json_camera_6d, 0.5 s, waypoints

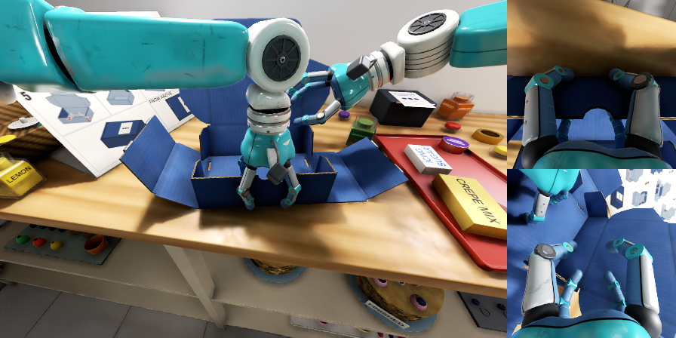R 90 -122 382, -84 34 42, -1 -79 62, 58, tips 0 -36 123, 36 0 124, 0 36 123, -30 0 122. L 22 40 343, 1 80 60, -66 45 -60, 69, tips 0 42 123, 41 0 123, 0 -41 123, -41 0 123. Base. Head 0 41. Camera 272, 0 -75 -66
{"right": {"position": [0.090, -0.122, 0.382], "rotation": [-0.537, -0.520, -0.665, -0.007, -0.785, 0.619], "gripper": 0.058, "thumb": [0.000, -0.036, 0.123], "index": [0.036, 0.000, 0.124], "middle": [0.000, 0.036, 0.123], "ring": [-0.030, 0.000, 0.122]}, "left": {"position": [0.022, 0.040, 0.343], "rotation": [0.749, 0.390, -0.536, -0.662, 0.451, -0.599], "gripper": 0.069, "thumb": [0.000, 0.042, 0.123], "index": [0.041, 0.000, 0.123], "middle": [0.000, -0.041, 0.123], "ring": [-0.041, 0.000, 0.123]}, "base": [0.000, 0.000, 0.000], "head": [0.000, 0.719]}

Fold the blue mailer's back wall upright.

{"right": {"position": [0.095, -0.089, 0.358], "rotation": [-0.387, -0.310, -0.868, -0.206, -0.889, 0.409], "gripper": 0.058, "thumb": [0.000, -0.035, 0.123], "index": [0.036, 0.000, 0.123], "middle": [0.000, 0.036, 0.123], "ring": [-0.043, 0.000, 0.124]}, "left": {"position": [0.020, 0.051, 0.356], "rotation": [0.749, 0.365, -0.552, -0.662, 0.439, -0.608], "gripper": 0.081, "thumb": [0.000, 0.041, 0.123], "index": [0.040, 0.000, 0.124], "middle": [0.000, -0.053, 0.124], "ring": [-0.058, 0.000, 0.125]}, "base": [0.000, 0.000, 0.000], "head": [0.000, 0.719]}
